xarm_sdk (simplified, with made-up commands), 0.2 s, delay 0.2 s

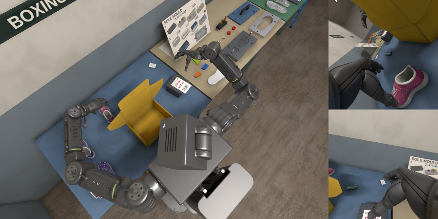R 453 -379 255, 11 52 -85, 99 -12 5, 81, tips 13 -10 103, 18 89 104, 3 90 105, -11 90 102, -24 88 86. L 611 118 113, 22 -18 -96, 8 98 -17, 78, tips 13 6 104, 18 -85 105, 3 -85 105, -10 -85 102, -24 -85 88. Base. Camera 48 130 1084, 29 -27 -92, -68 -74 1
right.set_servo_cartesian([452.9, -378.8, 254.8, 176.5, -32.1, 84.9])
right.set_gripper_position(850)
right.move_thumb(12.5, -10.4, 103.3)
right.move_index(17.7, 89.0, 104.3)
right.move_middle(3.3, 89.6, 105.3)
right.move_ring(-10.5, 89.9, 102.2)
right.move_little(-23.7, 87.9, 85.7)
left.set_servo_cartesian([610.8, 118.5, 113.5, -169.8, 13.0, 177.8])
left.set_gripper_position(818)
left.move_thumb(12.9, 5.6, 104.3)
left.move_index(17.6, -84.6, 105.2)
left.move_middle(3.4, -84.5, 105.2)
left.move_ring(-10.4, -85.3, 102.2)
left.move_little(-23.6, -84.5, 87.6)
base.move(0.0, 0.0, 0.0)

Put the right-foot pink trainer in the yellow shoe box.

right.set_servo_cartesian([452.9, -378.7, 254.8, 176.5, -32.1, 85.0])
right.move_thumb(12.5, -10.3, 103.3)
left.set_servo_cartesian([613.2, 116.0, 94.7, -170.1, 13.1, 176.9])
left.set_gripper_position(750)
left.move_thumb(12.9, 1.1, 104.3)
left.move_index(17.6, -80.1, 105.2)
left.move_middle(3.4, -80.6, 105.2)
left.move_ring(-10.4, -81.3, 102.2)
left.move_little(-23.6, -83.7, 88.3)
